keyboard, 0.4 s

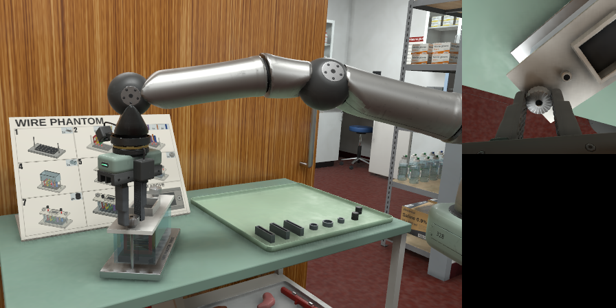R -175 261 701, 0 100 0, 59 0 81, 27. Base. Camera 1242, 1 19 98, 100 -4 0

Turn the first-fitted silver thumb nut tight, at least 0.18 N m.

> e25 x27
